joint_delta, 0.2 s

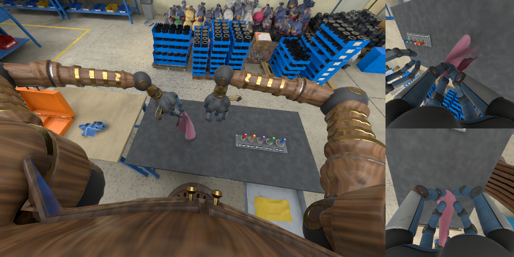R joints 34 80 -95 116 78 -90 -65, 569 -47 1113, 0 0 -100, -84 55 0, 32, tips 0 -26 179, 26 0 179, 0 26 179, -26 0 179. L joints 64 94 -112 126 98 -40 8, 548 149 1123, 6 -54 -84, -69 58 -43, 0, tips 0 6 182, 13 0 184, -2 -11 184, -14 -4 182. Torso joints 515. Base. Camera 104 12 1743, 50 7 -86, 15 -99 0

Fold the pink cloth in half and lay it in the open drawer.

R511490505509495492586501t500500500i500500500m500500500r500500500 L455569526512500447573500t500479489i469500480m502531481r528503483 B500500500
